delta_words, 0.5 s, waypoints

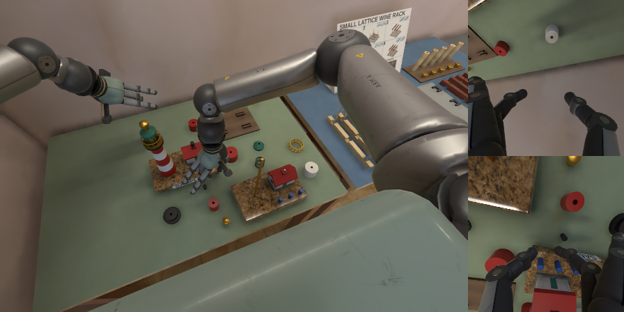R -68 658 353, -4 100 -4, -78 -5 -62, 27, tips 0 -23 145, 23 100 131, 0 21 146, -23 102 129. L -360 506 548, 4 83 56, -100 3 4, 61, tips 0 40 145, 23 -98 133, 0 -39 147, -23 -95 135. Base. Head -21 57. Camera 1537, 0 84 54, 100 0 0

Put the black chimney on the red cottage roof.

R left 39 down 33 near 23 cw 9 tipleft 1 open 1t500500500i500502497m500500500r500500500 L right 0 close 1t500500500i500496496m500500500r500496496
